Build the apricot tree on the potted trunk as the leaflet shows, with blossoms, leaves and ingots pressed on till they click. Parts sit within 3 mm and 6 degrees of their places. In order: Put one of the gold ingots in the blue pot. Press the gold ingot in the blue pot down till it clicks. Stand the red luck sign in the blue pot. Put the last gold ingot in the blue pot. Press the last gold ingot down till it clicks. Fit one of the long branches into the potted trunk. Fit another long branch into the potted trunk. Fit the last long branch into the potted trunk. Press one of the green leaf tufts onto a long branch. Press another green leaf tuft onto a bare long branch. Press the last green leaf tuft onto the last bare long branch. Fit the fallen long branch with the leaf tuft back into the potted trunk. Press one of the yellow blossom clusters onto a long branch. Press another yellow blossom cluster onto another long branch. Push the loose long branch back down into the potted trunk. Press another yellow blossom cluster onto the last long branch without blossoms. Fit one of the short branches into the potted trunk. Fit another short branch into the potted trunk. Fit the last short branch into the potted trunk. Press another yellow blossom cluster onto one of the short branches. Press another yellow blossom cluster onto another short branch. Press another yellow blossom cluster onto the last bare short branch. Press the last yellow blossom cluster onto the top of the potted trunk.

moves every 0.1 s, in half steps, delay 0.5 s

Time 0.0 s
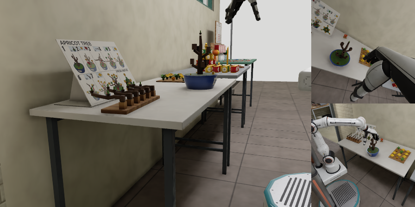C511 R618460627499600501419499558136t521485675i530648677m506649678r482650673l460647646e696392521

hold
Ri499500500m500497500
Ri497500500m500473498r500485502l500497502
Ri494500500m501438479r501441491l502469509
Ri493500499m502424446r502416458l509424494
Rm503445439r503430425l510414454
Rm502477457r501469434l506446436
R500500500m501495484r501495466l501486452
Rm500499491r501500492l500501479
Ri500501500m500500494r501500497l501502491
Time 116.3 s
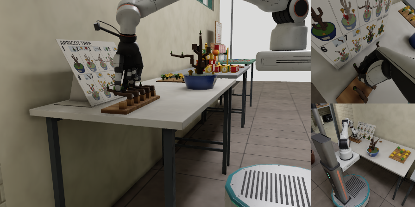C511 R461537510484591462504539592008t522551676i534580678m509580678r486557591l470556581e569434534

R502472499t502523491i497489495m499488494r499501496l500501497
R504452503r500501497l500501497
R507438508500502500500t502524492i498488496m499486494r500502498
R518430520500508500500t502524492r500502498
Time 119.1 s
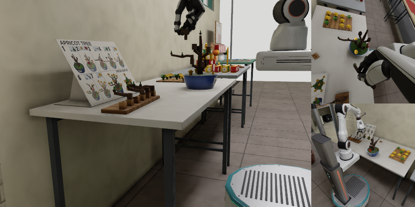C511 R532476581458590490576541550007t522551677i534579678m510579678r485561580l469559572e635373561

R575476580503536496500
R577482580503536496500
R576492579501538497500
R575504580501538497500
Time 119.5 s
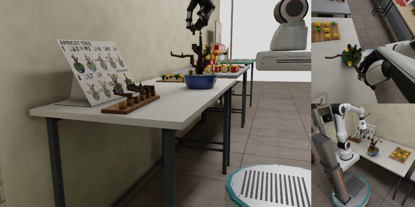C511 R548470599457590500586541530007t522551677i533579678m509579678r485561580l469559572e647372561

R573520581501538497500
R567536575503536496500
R564552572503536496500
R550568561503538498500
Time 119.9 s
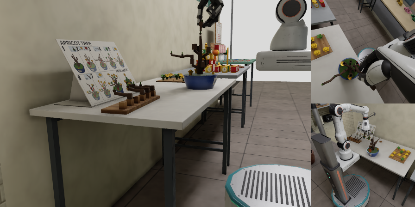C511 R565466617459590511591541507007t522551677i533579678m509579678r485561580l469559572e652372559

R539586549502538499500
R519592530502536499500t501524491
R499588510502534499500
R488572495502526499500
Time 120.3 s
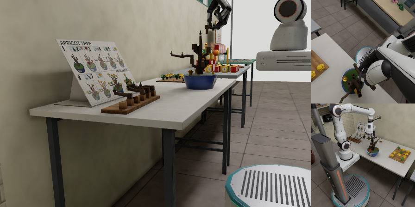C511 R582473636464591523589540478007t522551677i533579678m509578678r485561580l469559572e649372561

R485546490502516499500
R491522492500508500500
R495508496
hold
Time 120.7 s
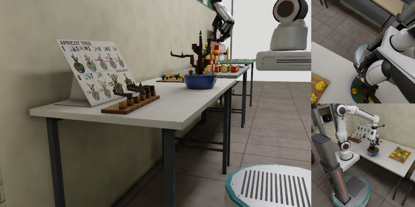C511 R587490644471591531581540457007t522551677i533579678m509578678r485561580l469559572e640373570

hold
hold
hold
hold
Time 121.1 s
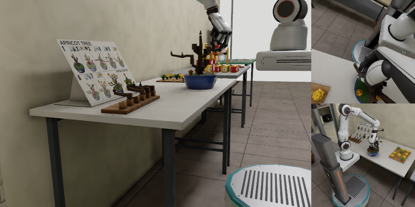C511 R585499642476591534576540449007t522551676i533579678m509579678r485561580l469559572e635374574

R500500500
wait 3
R503500498503498496500
R504504500505496493500
R503512498503496494500
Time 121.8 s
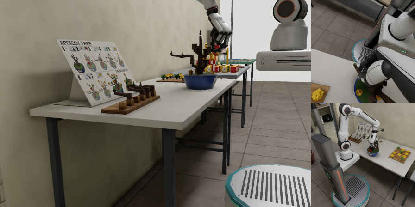C511 R585499642475591534576540449007t522551676i533579678m509579678r485561580l469559572e635374574

R502516499
hold
hold
hold
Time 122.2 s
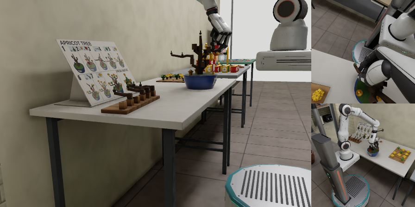C511 R585500642477591535578539451007t522551676i533579678m509579678r485561580l469559572e635374574

R500502500
R500508500502500499500t500524492
R500510500
R502510499502500499500
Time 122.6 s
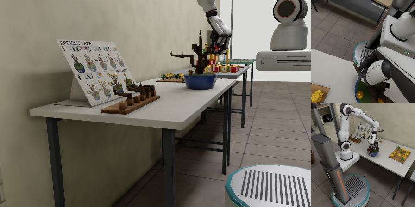C511 R585502642478591536579538451007t522551676i533579678m509579678r485561580l469559572e633374575

R502510499
R502510499
R502510499
R502510499498500501500
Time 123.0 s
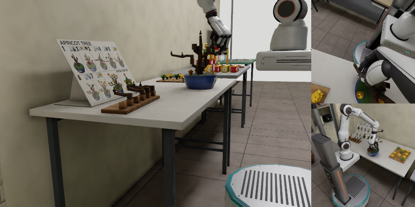C511 R585504642479591536579538452007t522551677i533579678m509578678r485561580l469559572e632375575

R502510499496500505500
R503508501
hold
hold
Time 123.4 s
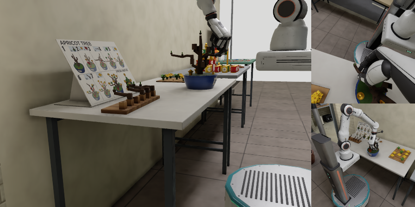C511 R585506642479591537579538452007t522551677i533579678m509578678r485561580l469559572e631375576

hold
R502498499t500512496i499494498m499493497
R502496499t501500500i500499500m500499500
Rt500499500i500501500m500501500
